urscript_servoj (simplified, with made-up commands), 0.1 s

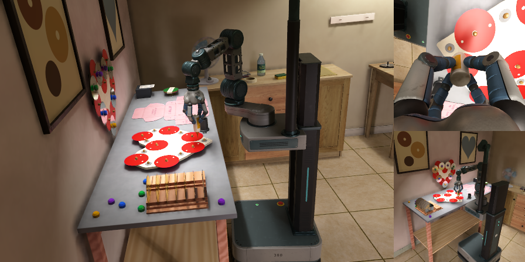R joints 34 -76 -8 124 0 63 66, 400 91 148, 0 0 -100, 92 -40 0, 29, tips 0 -23 158, 24 0 157, 0 25 157, -24 0 157. Torso joints 577. Base. Camera 240 1659 793, 9 -91 -41, -99 -6 -9
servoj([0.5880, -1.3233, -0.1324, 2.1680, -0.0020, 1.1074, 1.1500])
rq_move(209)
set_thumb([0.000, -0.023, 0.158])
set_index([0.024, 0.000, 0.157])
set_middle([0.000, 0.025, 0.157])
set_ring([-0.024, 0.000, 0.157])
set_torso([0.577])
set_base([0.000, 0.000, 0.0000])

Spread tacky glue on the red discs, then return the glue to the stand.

servoj([0.6408, -1.3030, -0.1447, 2.2141, -0.0018, 1.0739, 1.1203])
rq_move(233)
set_thumb([0.000, -0.014, 0.154])
set_index([0.009, 0.002, 0.151])
set_middle([-0.001, 0.008, 0.149])
set_ring([-0.010, 0.002, 0.151])
set_base([0.000, 0.000, 0.0003])
